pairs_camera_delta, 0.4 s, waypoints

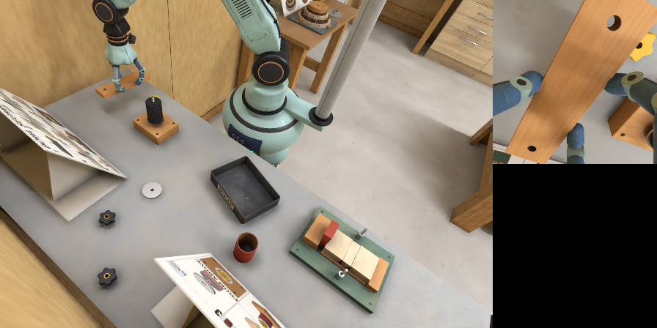R -422 -288 994, -15 62 77, 76 57 -31, 60, tips 0 -40 146, 31 19 146, -32 19 147. Base. Camera 1609, 16 -61 -77

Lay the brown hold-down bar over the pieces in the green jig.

position x=+116 y=+19 z=-101 rotation rx=-1.6 ry=+5.3 rz=+2.4 grip=-15 thumb thumb_x=+0 thumb_y=+10 thumb_z=-2 index index_x=-3 index_y=-5 index_z=-1 middle middle_x=+4 middle_y=-7 middle_z=-1 | base forward=+0 left=+0 turn_left=+0.0
